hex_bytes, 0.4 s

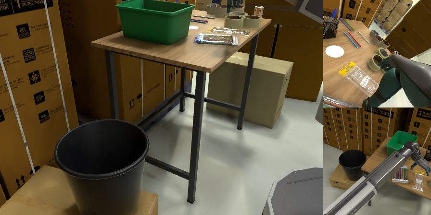R 316 251 1348, -1 100 -1, 33 1 95, 93, tips 15 -10 122, 21 103 119, 4 105 123, -13 105 119, -28 102 98. Camera 1123, 0 50 86, 100 -1 0

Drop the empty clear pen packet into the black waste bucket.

7F58FC8C280A7FF850000800800800800800800800800800800800800800800800
